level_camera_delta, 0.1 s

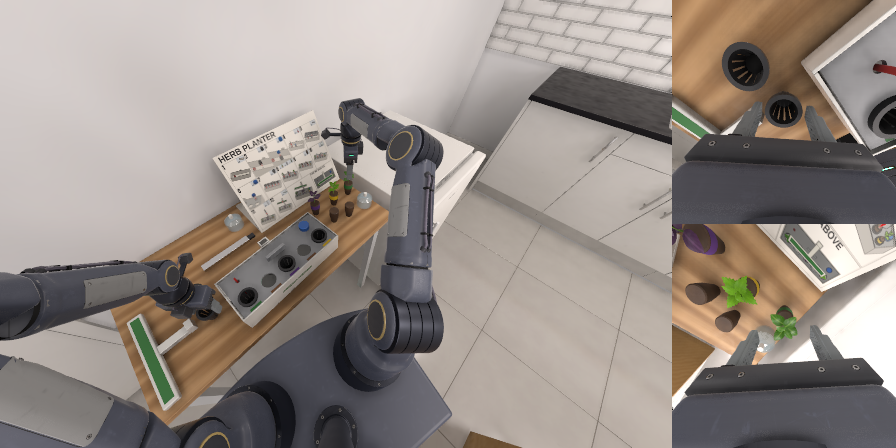R 51 576 686, 0 100 0, 0 0 100, 74. L -370 654 180, 0 100 0, 100 0 4, 62. Base. Camera 709, 0 81 59, 100 0 0

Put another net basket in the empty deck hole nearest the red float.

R500500500 L500500500500500500481 B500500500
